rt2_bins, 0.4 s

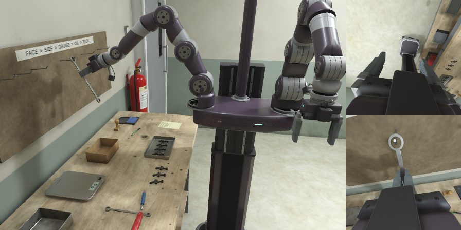R 50 -773 463, -1 -88 -47, -100 1 1, 11. L 394 188 374, 0 0 -100, 0 -100 0, 94. Camera 1141 -118 743, -91 -17 -39, -18 98 0

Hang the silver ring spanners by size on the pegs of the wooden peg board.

0 127 109 120 82 128 128 255 128 128 128 128 128 128 0
